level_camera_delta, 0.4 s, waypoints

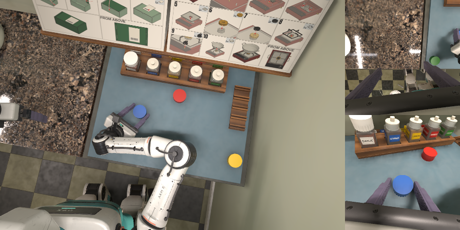R -135 1119 184, 42 70 58, 81 0 -59, 68. L -500 880 120, 0 100 0, 100 0 -2, 128. Base. Camera 1158, 1 99 15, 100 -1 0

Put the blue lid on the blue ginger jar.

R500497500500500500479 L500500500 B500500500
